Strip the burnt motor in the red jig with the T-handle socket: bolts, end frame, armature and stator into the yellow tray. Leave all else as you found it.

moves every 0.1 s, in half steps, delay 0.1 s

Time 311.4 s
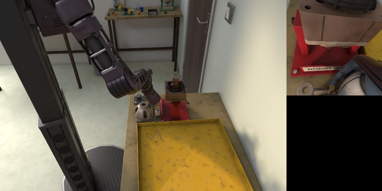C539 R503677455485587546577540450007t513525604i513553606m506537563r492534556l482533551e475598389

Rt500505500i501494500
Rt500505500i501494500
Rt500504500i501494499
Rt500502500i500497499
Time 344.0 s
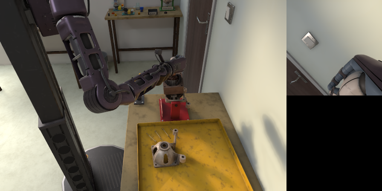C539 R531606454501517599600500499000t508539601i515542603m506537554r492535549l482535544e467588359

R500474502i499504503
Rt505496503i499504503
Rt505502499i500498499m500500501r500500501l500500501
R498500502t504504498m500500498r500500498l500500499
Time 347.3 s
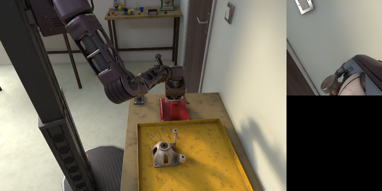C539 R532635467501550587600500499024t512514604i513565606m506536563r492534555l482533550e477592375

R498498502t501505500i500495500
Rt500504500i500496500
Rt500504500i500496500
Rt500504500i500495500
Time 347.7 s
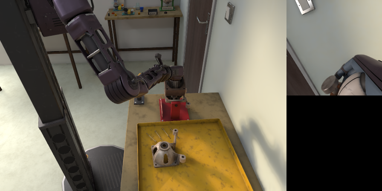C539 R532635467501550587600500499016t512519604i513559605m506536563r492534555l482533550e477592375

Rt500504500i500496500
Rt500504500i500496500
Rt500504500i500495500
Rt500504500
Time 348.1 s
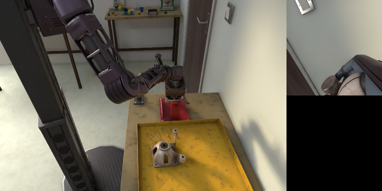C539 R532635467501550587600500499008t512524604i513554605m506536563r492534555l482533550e477592374

Rt500504500i500495500
Rt500504500i501495500
Rt500505500
Rt500505500i500500499
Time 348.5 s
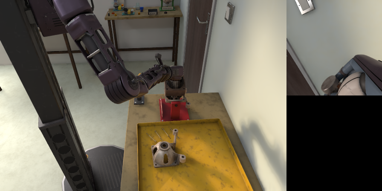C539 R532635467501550587600500499002t512528605i513550606m506536563r492534555l482533550e477592374

Rt501505500
Rt501506498i501492498
Rt503518492i504479492m500500498r500500498l500500498
Rt504528485i506470484m500500497l501500498
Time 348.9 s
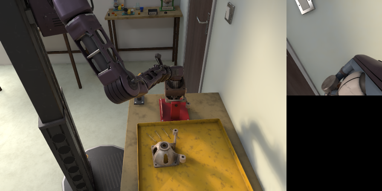C539 R532636467501550586600500499000t513532604i514547605m506536562r492534555l482533550e477592375

Rt505530482i507470481r500500497
Rt504529483i506474483m500500497l501500498
R500492500i506475484m500500497r500500498
R500490500502500498500r500500498l500500498
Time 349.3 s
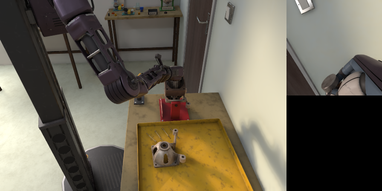C539 R532636467501550587600501499000t513535603i514543603m506537558r492534552l483533547e477593375

R500488498m500500497r500500498l500500498
R500484498504500499500
R500478498506500499500t504528484m500500497r500500498l500501498
R500476498
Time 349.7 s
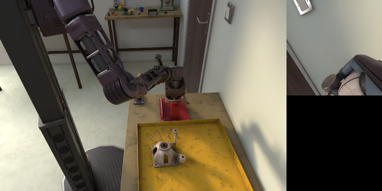C539 R532635466501548588600501498000t512534603i514543603m506537555r492534550l482533545e475593374

R500472498506500497500
R500468498i506474484m500501499r500501498l500501499
R500466498505498495500
R498466498505498495500
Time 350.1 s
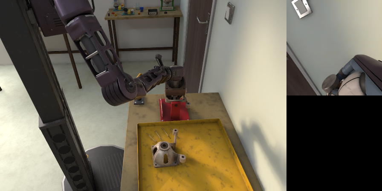C539 R532633465501545589600501498000t512535603i514544603m506537553r492535548l482534543e474593372

R497456492506498497500
R497456492508500497500i506473483m500500499r499501499l500501499
R499464494
R498474498504498497500
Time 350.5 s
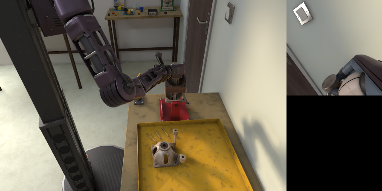C539 R532628464501540592600501498000t512535603i514544603m506538553r491535547l482535543e473592370

R498478498
R496482499501500496500
R496486499499500496500
hold
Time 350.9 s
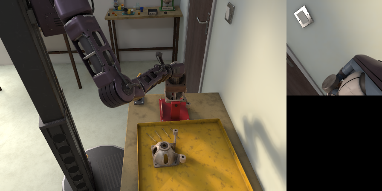C539 R532627464501538592600501499000t512535603i514544603m506538553r491536547l482535542e472593370

hold
R495488495499500496500
R494488491504500497500
R492488487506500497500
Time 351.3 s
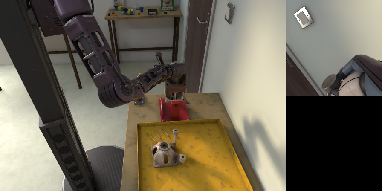C539 R532627463501537593600501498000t512535603i514544603m506538553r491536547l482535542e471593370

R493490483508500497500
R492490479510498496500
R492490479510498498500
R493488481510500496500
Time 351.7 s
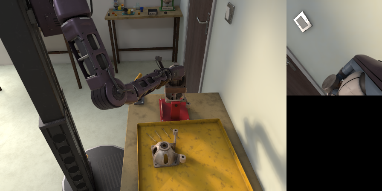C539 R531627459500529596600501499000t512535603i514544603m506538553r491536547l482535542e465595370

R493492481510500496500
R495492481510500496500
R495492481510500498500
R495494483508500499500
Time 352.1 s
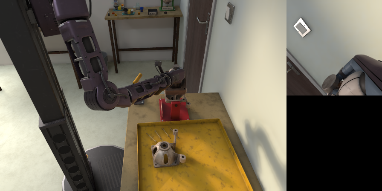C539 R531627455501521598600501499000t511535603i514544603m506538553r491536547l482535542e459598371

R495496483508500497500
R495496485508500497500
R496494487506500497500
R496494490504500497500e490506512
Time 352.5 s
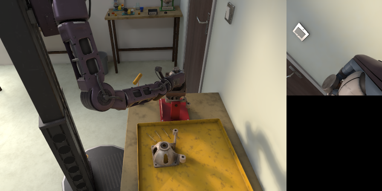C539 R531629452501514599600501499000t511535603i514544603m506538553r491536547l482535542e456600373

R495496495e492506512
R494496499e501502504
R496496499e504500499
R496496499e506500499
